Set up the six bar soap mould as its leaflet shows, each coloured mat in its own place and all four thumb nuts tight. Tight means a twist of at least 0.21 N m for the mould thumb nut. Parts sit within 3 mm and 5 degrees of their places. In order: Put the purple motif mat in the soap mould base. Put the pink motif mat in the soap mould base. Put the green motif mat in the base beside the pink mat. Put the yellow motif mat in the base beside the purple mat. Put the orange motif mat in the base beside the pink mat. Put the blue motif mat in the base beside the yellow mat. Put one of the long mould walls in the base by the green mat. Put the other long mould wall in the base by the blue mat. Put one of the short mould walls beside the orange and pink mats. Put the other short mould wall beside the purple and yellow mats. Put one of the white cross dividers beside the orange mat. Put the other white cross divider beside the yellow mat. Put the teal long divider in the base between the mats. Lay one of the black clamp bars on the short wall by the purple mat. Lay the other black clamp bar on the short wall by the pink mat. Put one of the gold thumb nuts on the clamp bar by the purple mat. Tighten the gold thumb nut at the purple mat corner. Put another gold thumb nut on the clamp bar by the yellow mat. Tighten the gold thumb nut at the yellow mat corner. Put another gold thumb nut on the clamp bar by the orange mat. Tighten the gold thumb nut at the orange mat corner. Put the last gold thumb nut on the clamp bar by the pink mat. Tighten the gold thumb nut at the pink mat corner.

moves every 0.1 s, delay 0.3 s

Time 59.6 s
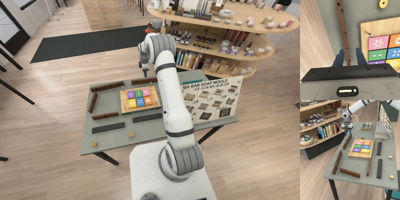C553 R493659437501600499516499401034e515557356

hold
hold
hold
hold
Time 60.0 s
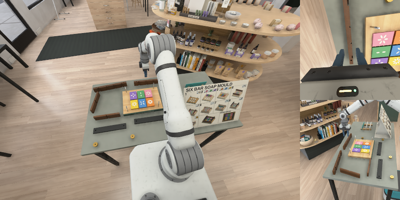C553 R493659438501600499515499401034e513557358

hold
hold
R501504501 B500500500
R502509501
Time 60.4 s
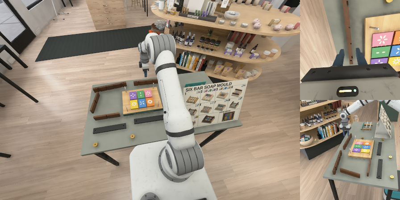C553 R493659438501600500516500401034e513557358

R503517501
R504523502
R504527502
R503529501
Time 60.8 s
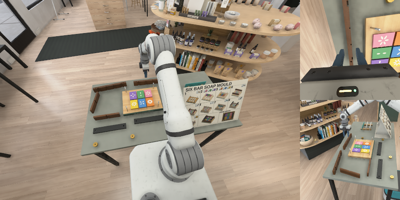C553 R493661438501600500516499401034e513558359

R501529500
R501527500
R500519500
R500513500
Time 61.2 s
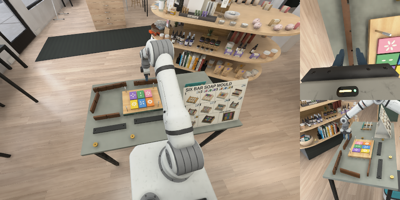C553 R495671439501600499516499401034e513564362

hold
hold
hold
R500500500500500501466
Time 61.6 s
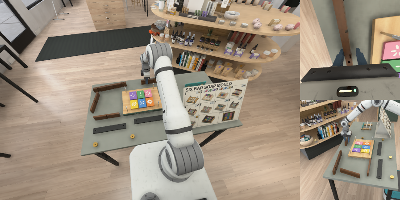C553 R495680439501600500516499401034e513568364

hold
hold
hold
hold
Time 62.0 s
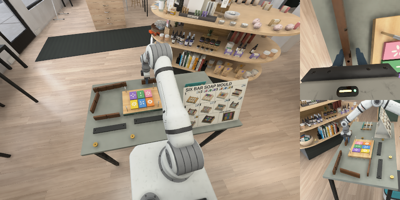C553 R495680439500600500516500401034e513569365

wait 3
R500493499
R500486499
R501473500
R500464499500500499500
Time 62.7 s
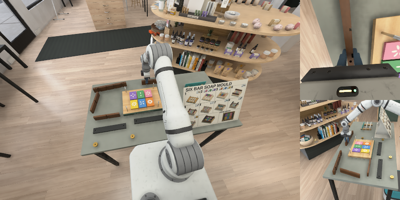C553 R495680439500600500516500401018e513569365

R496459494
R490459487
R482461476500499500500
R474466466500498500500
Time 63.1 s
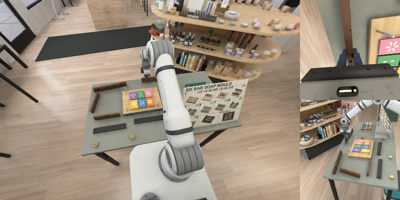C553 R495671439500600500515500401018e514563362

R469477458
R467488456499498499500
R472498462
R479503472
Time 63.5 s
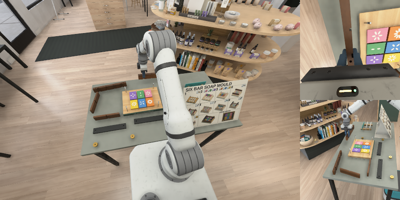C553 R488656430499600500517500401018e512550352

R488507484
R495509493
R499506498500499500500
hold
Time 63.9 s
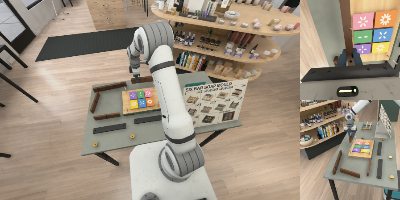C553 R477653414500600499518499402018e507543343

hold
hold
R500500500
hold
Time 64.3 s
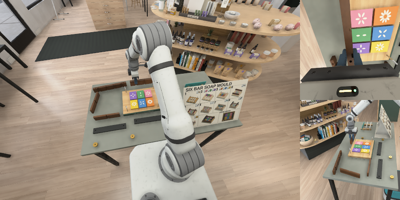C553 R476656412500600499519499402018e506543343

R500501500
R500503500
R500505500
R501505500
R500505500
